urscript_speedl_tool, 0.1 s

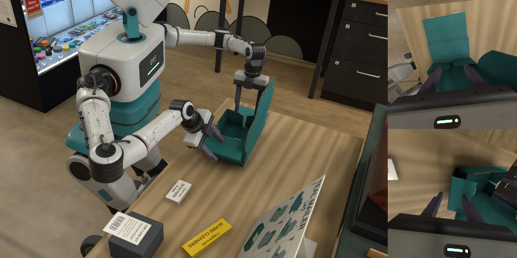R 112 847 1024, 49 82 29, 36 -50 79, 62. L 246 856 1278, -3 100 -9, 90 -1 -43, 72. Base. Camera 939, 2 60 80, 100 -4 0

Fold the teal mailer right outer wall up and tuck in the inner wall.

speedl(in_tool([0.034, 0.101, 0.070, 0.03, -0.24, -0.02]), a=5) # right
rq_move(140) # right
speedl(in_tool([0.000, 0.000, 0.000, 0.00, 0.00, 0.00]), a=5) # left
rq_move(110) # left
set_base([0.000, 0.000, 0.00])
